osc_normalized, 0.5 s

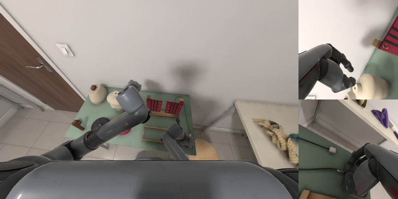R 279 -256 801, 0 0 -100, -35 -94 0, 0, tips 17 38 107, 24 51 108, 6 44 67, -13 41 59. L 458 98 1129, 24 42 -88, -94 33 -11, 4, tips 17 -32 124, 25 -61 125, 6 -44 74, -13 -40 66. Head 0 56. Camera 122 0 1575, 56 0 -83, 0 -100 0

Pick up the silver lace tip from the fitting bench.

[0.092, -0.005, 0.287, 0.003, -0.002, 0.291, 1.00, 0.000, 0.000, 0.000, 0.000, 0.000, 0.000, 0.000, 0.000, 0.000, 0.000, 0.000, 0.000, 0.000, 0.000, 0.000, 0.000, 0.000, 0.000, 0.91, 0.000, 0.000, 0.000, 0.000, 0.000, 0.000, 0.000, 0.000, 0.000, 0.000, 0.000, 0.000, 0.000, 0.000]
